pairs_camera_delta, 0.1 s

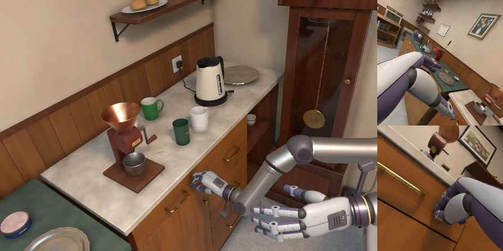R 23 248 1241, -60 23 76, -53 -83 -17, 0, tips 16 43 136, 23 55 137, 5 54 137, -11 29 78. L 191 170 665, -65 -4 76, 73 -31 61, 106, tips 17 12 136, 28 -115 137, 5 -116 138, -18 -116 134. Camera 1659, -11 -82 -56

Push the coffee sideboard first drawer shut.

R: position x=-2 y=+0 z=+1 thumb thumb_x=+0 thumb_y=+2 thumb_z=-1 index index_x=+0 index_y=+3 index_z=+1 middle middle_x=+0 middle_y=+0 middle_z=+0 ring ring_x=+0 ring_y=+0 ring_z=+0 | L: position x=+0 y=+0 z=+0 middle middle_x=+0 middle_y=+0 middle_z=+0
